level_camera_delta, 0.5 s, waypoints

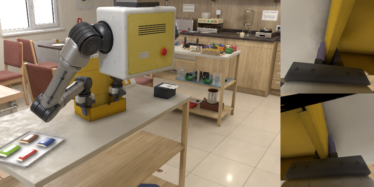R -139 633 1707, 0 100 0, 75 0 66, 9. L -296 621 1518, 4 100 3, 75 -5 66, 15. Base. Camera 665, 0 32 95, 100 0 0

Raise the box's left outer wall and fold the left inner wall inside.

R500501499501500500491 L499507497496500504491 B500500500
